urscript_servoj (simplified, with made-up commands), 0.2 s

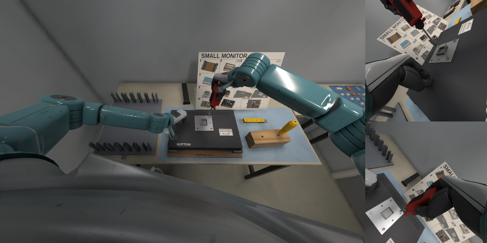R joints 72 22 -77 91 47 -66 40, 531 -20 242, 1 -1 -100, 87 50 0, 35, tips 21 21 125, 20 72 125, 4 71 125. L joints 52 41 -95 103 -3 -44 80, 447 116 67, 19 -9 -98, -90 38 -21, 0, tips 14 -42 123, 21 -51 126, 4 -50 125. Torso joints 428. Base. Head 16 58. Camera 98 19 662, 51 14 -85, 27 -96 0
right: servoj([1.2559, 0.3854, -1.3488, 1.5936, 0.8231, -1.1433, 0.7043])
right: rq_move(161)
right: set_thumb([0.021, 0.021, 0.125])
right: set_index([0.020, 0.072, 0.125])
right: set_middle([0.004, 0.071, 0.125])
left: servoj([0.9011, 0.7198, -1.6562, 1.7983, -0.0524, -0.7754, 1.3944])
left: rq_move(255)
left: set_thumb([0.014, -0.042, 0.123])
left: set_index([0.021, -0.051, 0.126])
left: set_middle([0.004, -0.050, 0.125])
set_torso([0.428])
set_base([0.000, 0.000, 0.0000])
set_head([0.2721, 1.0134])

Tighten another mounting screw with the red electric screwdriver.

right: servoj([1.2651, 0.3713, -1.3609, 1.5816, 0.8142, -1.1569, 0.6929])
right: rq_move(202)
right: set_thumb([0.021, 0.050, 0.116])
right: set_index([0.020, 0.054, 0.120])
right: set_middle([0.004, 0.061, 0.122])
left: servoj([0.8917, 0.7113, -1.6560, 1.7757, -0.0640, -0.7653, 1.4006])
left: set_thumb([0.015, -0.045, 0.122])
left: set_index([0.021, -0.047, 0.124])
left: set_middle([0.004, -0.049, 0.124])
